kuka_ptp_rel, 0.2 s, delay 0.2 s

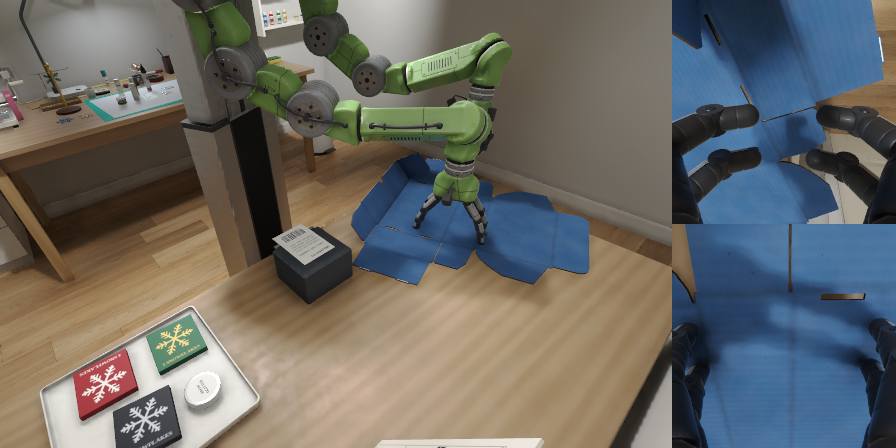R joints -15 12 39 41 143 112 -21, 556 -66 15, 0 0 -100, -100 0 0, 126, tips 19 -74 147, 18 74 147, -18 74 146, -18 -74 147. L joints 3 9 31 68 130 146 7, 532 184 83, -5 -15 -99, 40 90 -16, 39, tips 18 30 131, 18 -25 129, -18 -25 129, -18 25 129. Torso joints 750. Base. Camera 666 -798 554, -40 70 -59, 89 46 -6

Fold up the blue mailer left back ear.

R: GRIP(117.2)
L: PTP_REL {A1 0.72, A2 4.46, A3 -6.90, A4 -1.39, A5 7.79, A6 -9.13, A7 12.79}
L: GRIP(42.6)
